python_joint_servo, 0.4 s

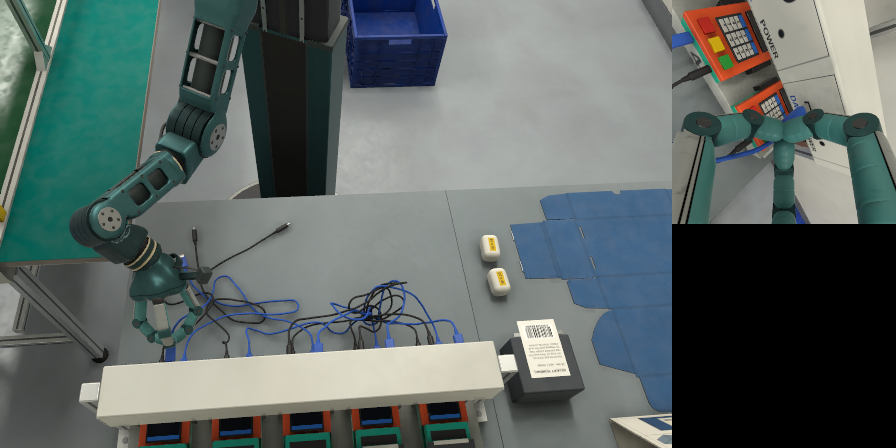R joints 5 31 76 43 -107 18, 632 93 177, 61 43 -67, 77 -51 38, 1, tips 0 -8 137, 6 3 136, -11 6 136. Torso joints 735. Base. Camera 838 427 1086, -50 -15 -85, -35 94 4
arm.servo_j([0.087, 0.543, 1.323, 0.746, -1.876, 0.310])
arm.gripper.move(0.001)
arm.move_thumb(0.000, -0.008, 0.137)
arm.move_index(0.006, 0.003, 0.136)
arm.move_middle(-0.011, 0.006, 0.136)
torso.move(0.735)
base.move(0.000, 0.000, 0.000)

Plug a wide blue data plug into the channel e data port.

arm.servo_j([0.087, 0.558, 1.283, 0.741, -1.859, 0.293])
arm.gripper.move(0.000)
arm.move_thumb(0.000, -0.002, 0.133)
arm.move_index(-0.001, -0.001, 0.131)
arm.move_middle(-0.004, 0.002, 0.131)
